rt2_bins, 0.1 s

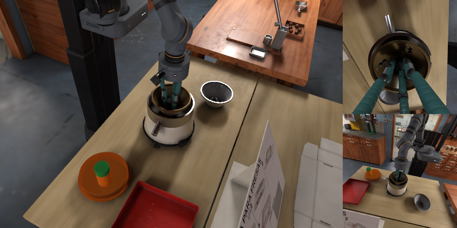R 490 -285 154, 1 0 -100, -88 -47 -1, 28. Camera 738 -919 835, -24 63 -74, 90 42 7

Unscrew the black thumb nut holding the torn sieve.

0 129 128 130 128 128 122 177
